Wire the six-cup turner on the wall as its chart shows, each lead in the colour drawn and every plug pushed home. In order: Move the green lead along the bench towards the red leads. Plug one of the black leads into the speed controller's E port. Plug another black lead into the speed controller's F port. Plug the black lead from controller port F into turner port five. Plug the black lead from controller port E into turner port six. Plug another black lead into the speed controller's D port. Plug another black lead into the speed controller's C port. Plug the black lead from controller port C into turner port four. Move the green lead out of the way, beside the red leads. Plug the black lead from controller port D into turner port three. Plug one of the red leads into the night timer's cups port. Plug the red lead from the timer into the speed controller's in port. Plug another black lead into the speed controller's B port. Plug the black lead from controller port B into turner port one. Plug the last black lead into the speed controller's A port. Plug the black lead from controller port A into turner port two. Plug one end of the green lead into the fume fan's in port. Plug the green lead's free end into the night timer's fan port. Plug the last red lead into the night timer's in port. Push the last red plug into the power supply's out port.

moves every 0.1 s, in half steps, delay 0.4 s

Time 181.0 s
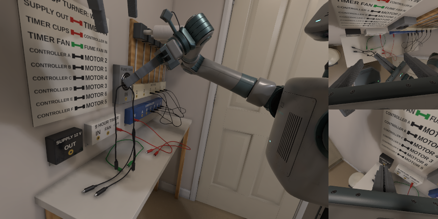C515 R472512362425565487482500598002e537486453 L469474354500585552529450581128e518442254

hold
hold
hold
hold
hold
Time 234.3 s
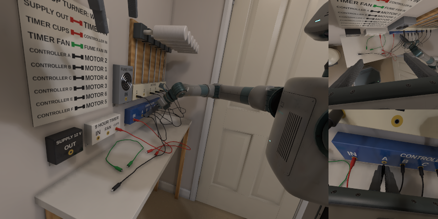C515 R478572475433570524534500594011e595524505 L469474355500585552529450582128e518442254

R495496502
R505496498
R508496496
hold
hold
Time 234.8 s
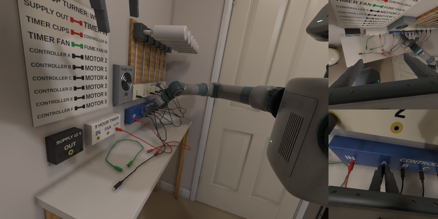C515 R475572476435572523534500594011e592523504 L470474354500585552530450581128e518442254

hold
hold
hold
R503496497
R501498496500500500512
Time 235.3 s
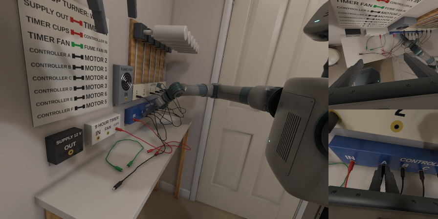C515 R475572476433570524534500594011e593524504 L469474355500585552529450582128e518442254

hold
hold
hold
R505494498
R527476490500498500500
R554450481500494500500
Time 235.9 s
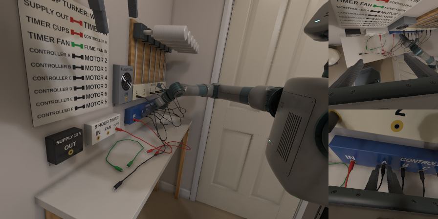C515 R475572476433570524534500594023e593524504 L469474354500585552529450581128e518442254

R572418470500484500500
R577392464500474500500e570450519 Le497502503
R567372460500466500500e567442515
R556360456500462500503e554438509
R544358448501460498500
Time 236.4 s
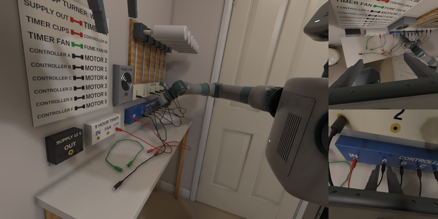C515 R480567474433570523532500595023e596523505 L469474355500585552529450581128e518442254

R534360436499458497500
R521384406498456499500
R508412376498454499500
R496450350500456500500e432468482
R487474340500458500500
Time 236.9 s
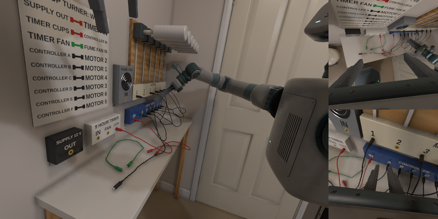C515 R493541465429570506508500600026e609512508 L469474355500585552529450582128e518442254

R484490337500460500500
R483496335500460500500
R483498335500460500500e395488461
R482500336500460500500e393488454
R480512340498460499500e395498450
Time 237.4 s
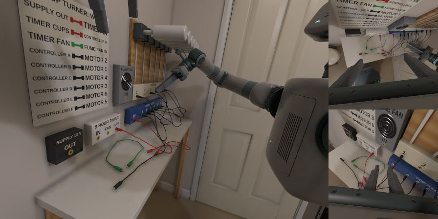C515 R493527439431571484477500597026e600504506 L469474355500585552529450582128e518442254

R478532346497458501500e398514447
R476564364497458501500
R473592386499458502500
R472614407499460502500
R471628420499462502500
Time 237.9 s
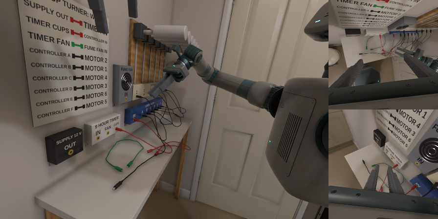C515 R488529401440571463448500585026e574501495 L469474354500585552529450582128e518442254

R472632429499462502500
R472634430500462500500e451590459
R474634431500464500500e454586456
R473630433500466500500e454584450
R478622443499470502500e464582453
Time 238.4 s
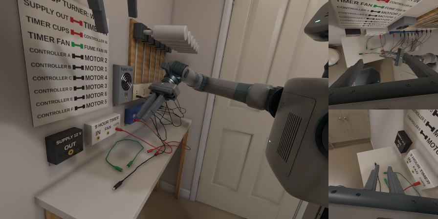C515 R482549382452571449427500569026e562513488 L469474354500585552529450582128e518442254

R481610453499474502500e469572455
R488590468499482502500
R494572481
R498546493
R501522498
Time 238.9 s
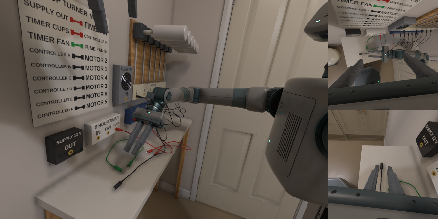C515 R476577368466571438412500548026e552531478 L469474354500585552529450581128e518442254

R502506501500500500500
hold
hold
hold
hold
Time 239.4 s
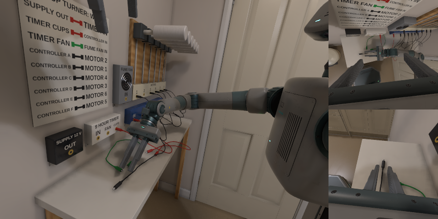C515 R475589365470570436409500542026e549540474 L469474354500585552529450581128e518442254

hold
R504496501
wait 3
R492508480
R482518462
R478530450
R480534455
R487536470
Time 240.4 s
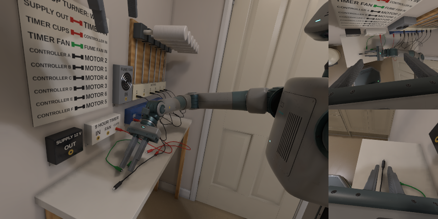C515 R475589365470571436409500542026e549540474 L469474354500585552529450581128e518442254

R496532486
R501520496
R502510501
hold
hold
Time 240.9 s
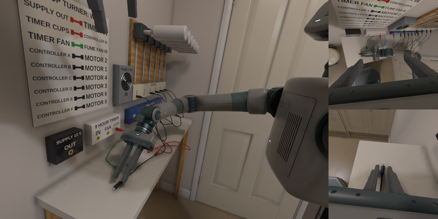C515 R471595357470571436409500542026e544543466 L469474354500585552529450581128e518442254

hold
R503498499500502500474
hold
hold
hold
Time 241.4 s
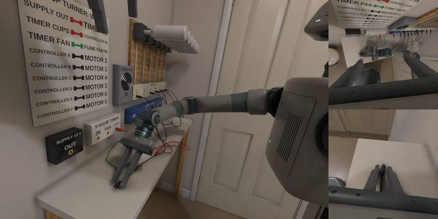C515 R470598356470571436409500542026e544545465 L469474354500585552529450581128e518442254

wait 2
R501468503500502500500
R505436504500508500500
R515400516500520500500
R536384530502532501500
R563390556500540500500
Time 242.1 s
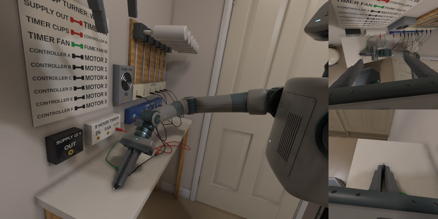C515 R470597356470571436410500543011e544545465 L469474354500585552529450581128e518442254

R586406580500544500500e561448579
R600424599500546500500e579464588
R600430612500546500500e586464586
R589434625500546500500e594466582
R572438636501546498500e599460580
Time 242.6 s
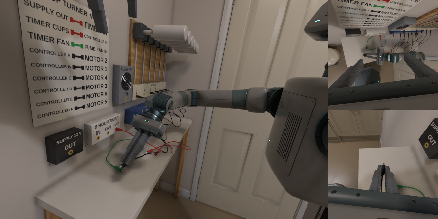C515 R478576364456571445422500562011e550533476 L469474354500585552529450581128e518442254

R555438649501546498500e605458574
R542440655501546498500e612458572
R535440659501546498500e615456564
R532440660501546498500e616456556
R531440662501546498500e615462547
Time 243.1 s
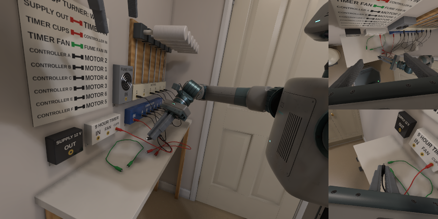C515 R495563387441570460444500583011e565527490 L469474354500585552529450581128e518442254

R531440662500546500500e615466541 Le497500503
R532440660500548500500e611470533
R531440662500548500500e606470525
R525440662501548498500
R511442659501550498500
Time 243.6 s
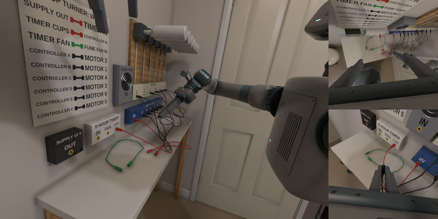C515 R502551421432571481474500596011e589518503 L469474354500585552529450581128e518442254

R474452646501550498500
R435462630502550501500
R405482600503542499500e422492485
R395498573502532501500e415498482
R406510549502520501500e422502481
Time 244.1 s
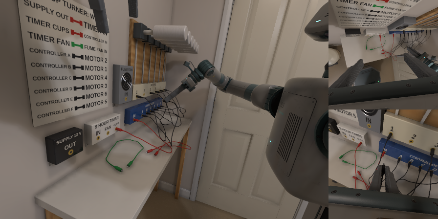C515 R506539455430571505508501600011e611512509 L470474355500585552529450581128e518442254

R425516533e443510486
R453514517e462510488
Re480508495
R492502499 Le495504507
R499498497502500501500e491500497
